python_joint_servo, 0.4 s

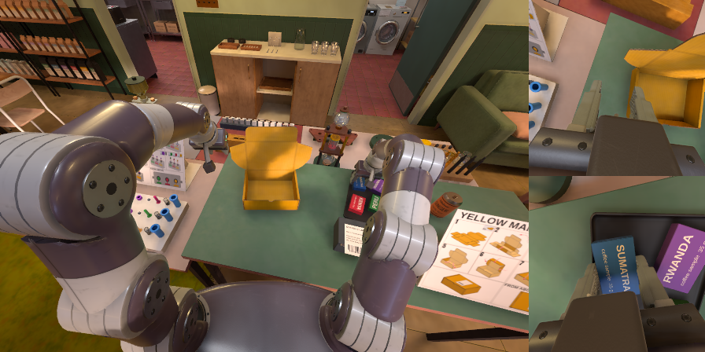R joints 25 46 13 70 5 39 -17, 561 -411 26, 21 -4 -98, -21 -98 0, 50. L joints -6 6 1 110 -3 30 7, 506 149 256, 53 -3 -85, -3 -100 1, 40. Torso joints 578. Base. Head 0 49. Camera 20 0 679, 66 0 -75, 0 -100 0
right.servo_j([0.439, 0.810, 0.227, 1.216, 0.084, 0.683, -0.290])
right.gripper.move(0.050)
left.servo_j([-0.102, 0.104, 0.020, 1.924, -0.055, 0.532, 0.115])
left.gripper.move(0.040)
torso.move(0.578)
base.move(0.000, 0.000, 0.000)
head.move(0.000, 0.849)

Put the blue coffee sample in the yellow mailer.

right.servo_j([0.435, 0.780, 0.219, 1.226, 0.075, 0.708, -0.286])
right.gripper.move(0.047)
left.servo_j([-0.101, 0.103, 0.020, 1.925, -0.054, 0.531, 0.113])
